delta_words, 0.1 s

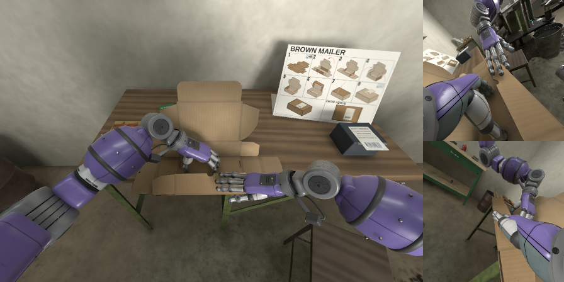R 112 502 210, -15 99 6, -94 -16 29, 29, tips 55 104 74, 27 144 97, 4 153 102, -18 149 91. L -39 491 311, 1 100 2, -100 1 1, 82, tips 15 2 124, 21 -96 125, 4 -94 125, -13 -97 121. Base. Head 0 48. Camera 1307, 0 74 67, 100 0 0

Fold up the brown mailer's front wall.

R right 2 down 3 away 4 tipnear 1 cw 1 tipright 1 close 1t500500500i500500500m500500500r492492509 L left 2 down 21 near 1 tipnear 1 tipleft 1 open 7t500497501i500500500m496481499r500500500 B500500500 E500499
